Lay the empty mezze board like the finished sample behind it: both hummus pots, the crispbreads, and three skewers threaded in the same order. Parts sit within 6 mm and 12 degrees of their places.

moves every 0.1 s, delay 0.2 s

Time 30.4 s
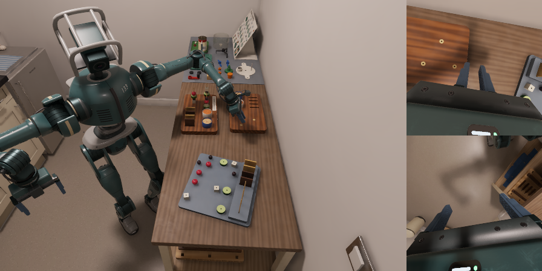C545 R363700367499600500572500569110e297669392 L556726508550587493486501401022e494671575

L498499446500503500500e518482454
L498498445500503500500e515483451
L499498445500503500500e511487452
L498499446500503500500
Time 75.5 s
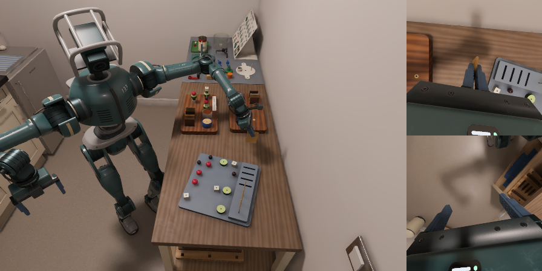C545 R363700367499600501572500569110e297669392 L564722478546588490479500402005e506664547

L510499555501496502500
L511500555500497502500
L511501555500497501500
L511501555501496501500
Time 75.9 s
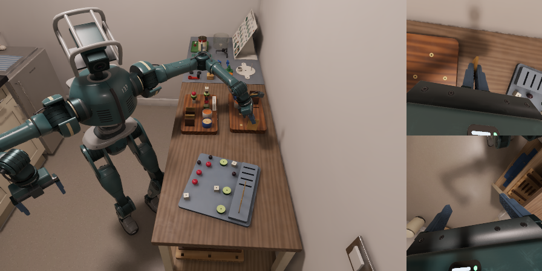C545 R363700367499600501572500569110e297669392 L568722499544589492484500401005e500668564

L511500555501496501500
L510500555501497502500
L510502555500497502500
L510505554500496501500
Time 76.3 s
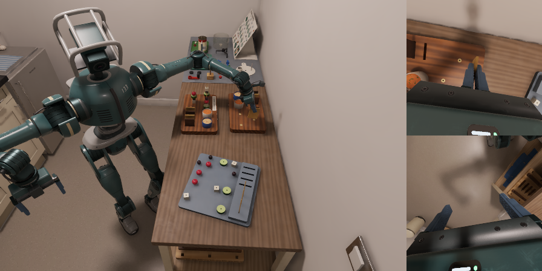C545 R363700367499600501572500569110e297669392 L574722526543590495489500401005e493673576

L511508553501496501500
L510511550501497501500
L507516540500498501500
L505519526500498500500
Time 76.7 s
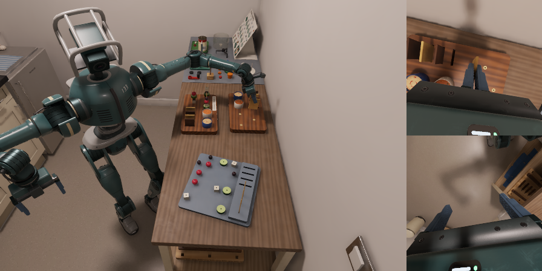C545 R363700367499600501572500569110e297669392 L578725550541591498494500400005e488675582

L503516512
L501511503
hold
hold
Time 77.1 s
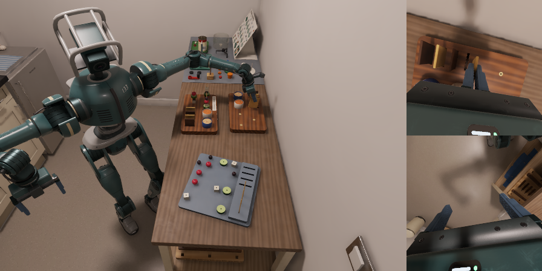C545 R363700367499600500572500569110e297669392 L580732560541591499496500400005e486676584

hold
L502500505
L505501511
L506502511
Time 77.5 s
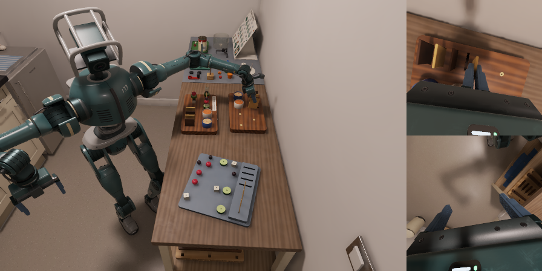C545 R363700367499600500572500569110e297669392 L580732560541591499496500400005e486676583

L506503508
L505504504
L504504501
L503503501
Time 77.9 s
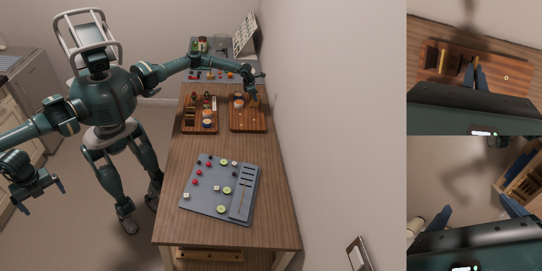C545 R363700367499600500572500569110e297669392 L582733564541591499496500400005e487676583

L504503502
L505503501
L505503500
L500503499500500494500
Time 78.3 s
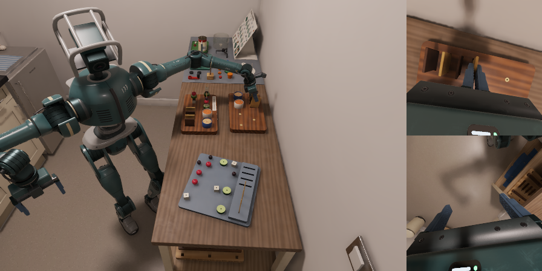C545 R363700367499600500572500569110e297669392 L584734565541591499496500400005e488675581

L495504500500500489500
L495503501500500492500
hold
L501500499
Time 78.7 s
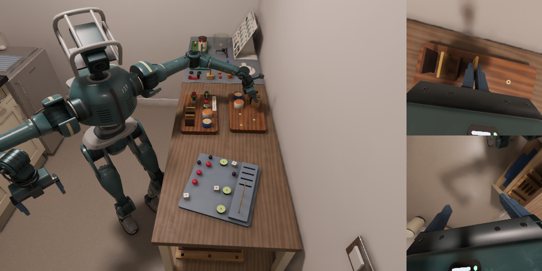C545 R363700367499600500572500569110e297669392 L583736565549587499496501400005e486676584

hold
L500501500
L499505500
L499509500
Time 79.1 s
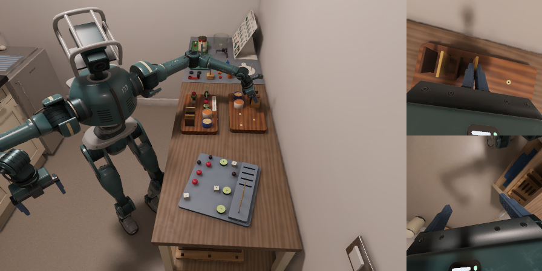C545 R363700367499600500572500569110e297669392 L583736564550587499496501400005e485676585

L499509500
L500507500
L500504500
hold
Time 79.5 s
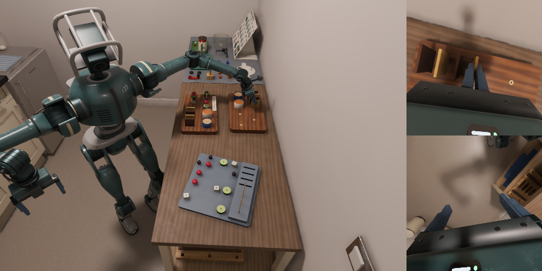C545 R363700367499600500572500569110e297669392 L583739564550587499496501400005e485676585

hold
L500501500500500500513
hold
hold
L500500500
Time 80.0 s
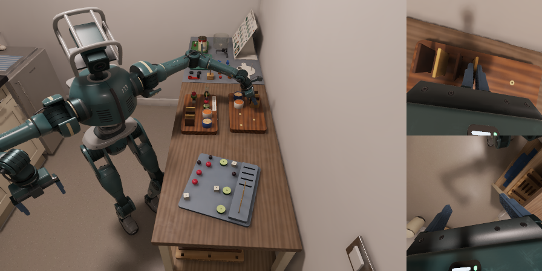C545 R363700367499600500572500569110e297669392 L583740564550587499496501400011e485676585

L500494500
L500483500
L500474499
L499470498
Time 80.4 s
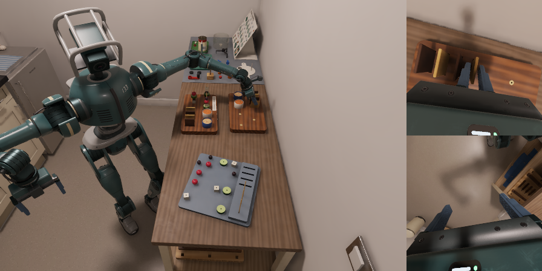C545 R363700367499600500572500569110e297669392 L583739564550587499496501400018e485676585

L497472491
L493479479
L489483466
L486484457
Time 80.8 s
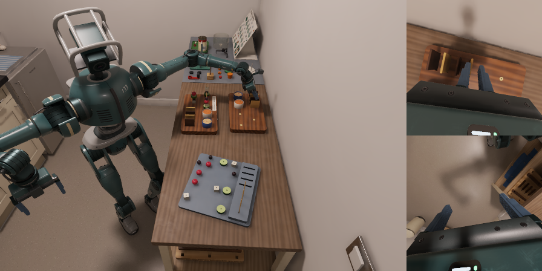C545 R363700367499600500572500569110e297669392 L582727563550587499496501400018e483676586

L484484451500500500506
L484484449
L484484450
L484484450
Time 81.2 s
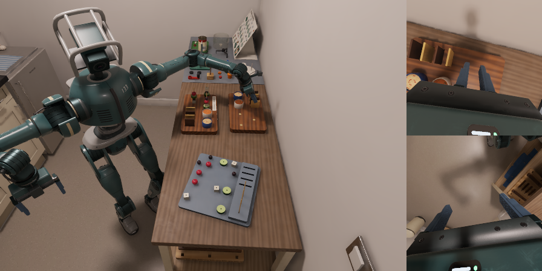C545 R363700367499600500572500569110e297669392 L576719542550586499497501400024e485675585

L486486457
L489490468
L494494482
L498498493
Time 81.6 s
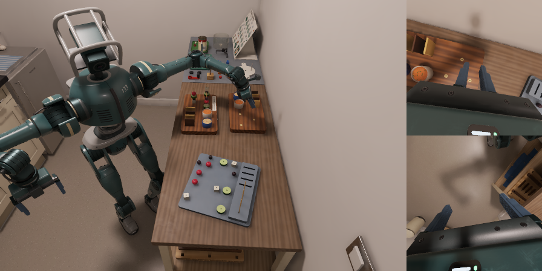C545 R363700367499600500572500569110e297669392 L569713522550587499497501400024e491673579

hold
hold
hold
hold
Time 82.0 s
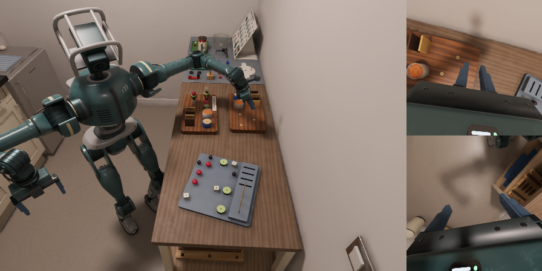C545 R363700367499600500572500569110e297669392 L568711519550587499497501400024e492673576

hold
L500500501
hold
hold
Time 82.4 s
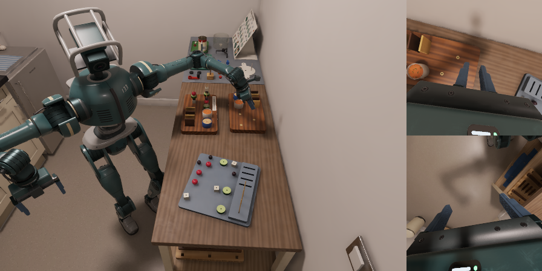C545 R363700367499600500572500569110e297669392 L568712519550587499496501400024e492673577

hold
hold
hold
hold
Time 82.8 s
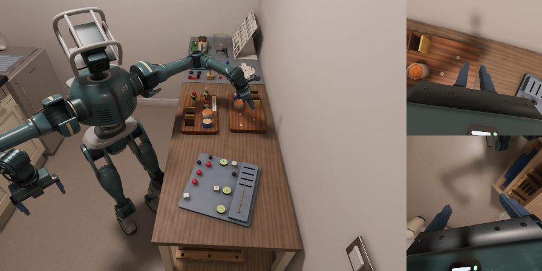C545 R363700367499600500572500569110e297669392 L568712519550587499496501400024e492673577

B501499500
B503494500
B507487501
B512480501
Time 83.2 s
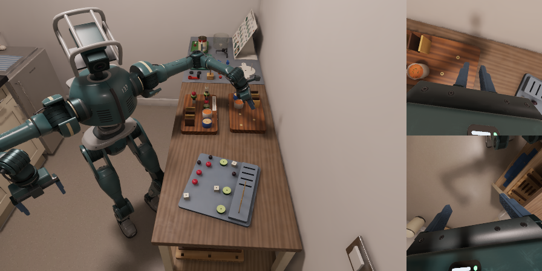C545 R363700367499600500572500569110e297669392 L568712519550587499496500400024e492673577

B516474501
B518470501
B519468501
L500500500 B520467501
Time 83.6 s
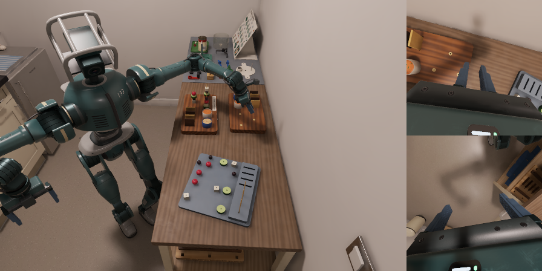C545 R361700358499600500572500569110e294669383 L566712511550587499497500400024e490673568

B519468501
B518470501
B515475501
B512481501
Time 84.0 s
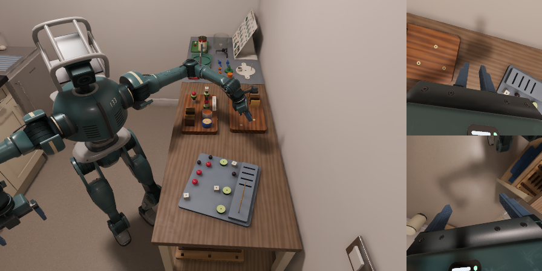C545 R356700340499600501572500570110e290669367 L561712494550587499497501400024e485673552

B507487500
B503494500
hold
hold
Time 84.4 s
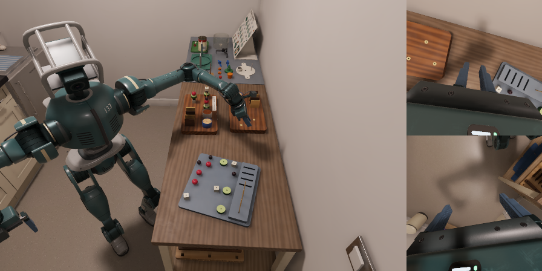C545 R354700331499600501572500570110e288669356 L558712485550587499497501400024e482673542

hold
hold
L497502491500501500500
L495506481500502500500
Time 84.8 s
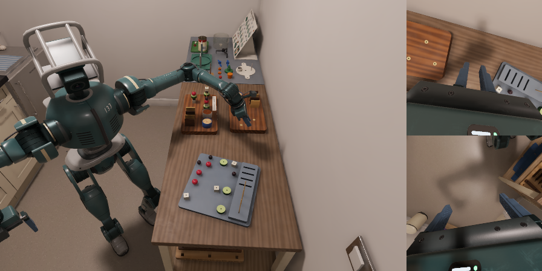C545 R354700332499600500572500570110e288669356 L559712486550587499497501400024e482673542

L491511468500503500500
L488514458500504500500
L487515453500505500500
L487515452500505500500
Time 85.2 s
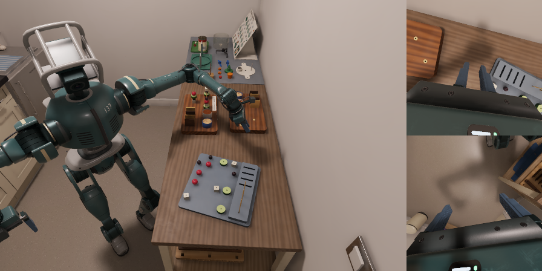C545 R354700332499600500572500570110e288669356 L556715475550587497494500400024e484673539

L487515451500505500500
L487515452500505500500
L487514453500505500500e513499467
L486515453500505500500e512498466
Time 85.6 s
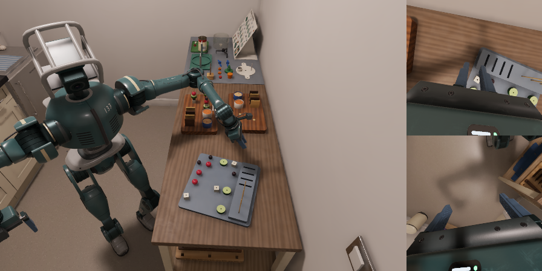C545 R354700332499600500572500570110e288669356 L550722454550587494486501401024e491673528

L487514451499505500500
L487515452499505500500
L487515452500505500500
L487516452500505500500
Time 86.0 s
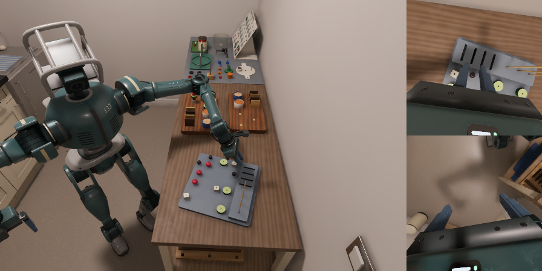C545 R354700332499600500572500570110e288669356 L544728433549587490479500402024e496673513

L489516453500505500500
L492517457499505500500
L499516469
L505514483
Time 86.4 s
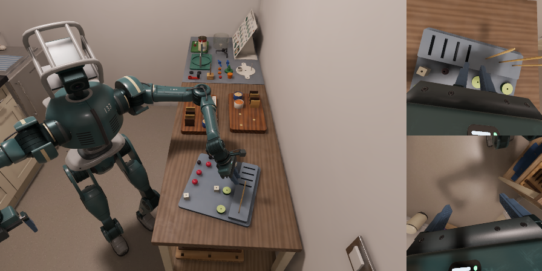C545 R354700332499600500572500570110e288669356 L539735413548587487472501404024e498676495

L505508493
hold
hold
hold
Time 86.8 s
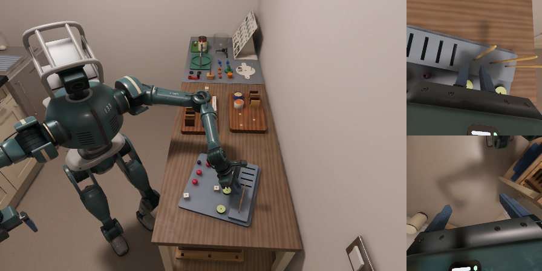C545 R354700332499600500572500570110e288669356 L540740406548587485471500404024e498679486

hold
L507503498500501500491
L513507496
L514508496
L512505497
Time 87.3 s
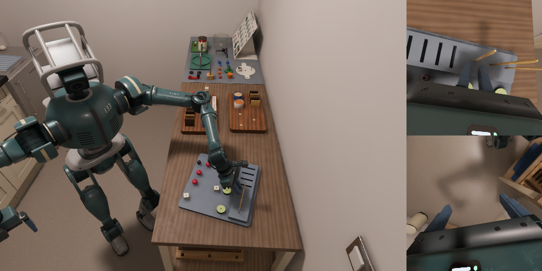C545 R354700332499600500572500570110e288669356 L541740406548586485470500405018e498679486

L507503498
L502501499
hold
L500499500501500500485
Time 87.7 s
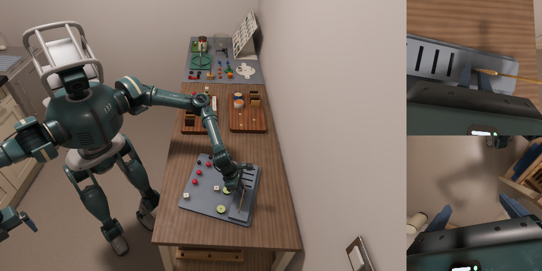C545 R354700332499600500572500570110e288669356 L546743404548587485470500405015e497680482

hold
hold
hold
hold
